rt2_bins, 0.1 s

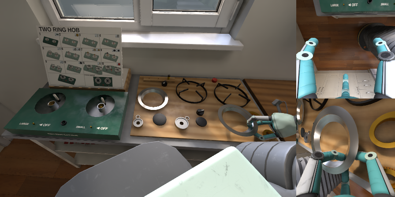R 154 -563 40, 52 38 -77, -62 -45 -64, 0, tips 0 -9 131, 5 2 131, -5 2 131. L 419 369 286, 0 0 -100, 0 -100 0, 142, tips 0 82 147, 71 -41 147, -71 -41 147. Base. Head -25 49. Camera 93 -34 558, 60 -28 -75, -43 -90 0

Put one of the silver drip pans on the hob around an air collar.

0 137 136 137 128 128 129 231 128 128 128 128 128 128 128 128 128 128 128 128 128 128 128 0 128 128 128 128 128 128 128 128 128 128 128 128 128 128
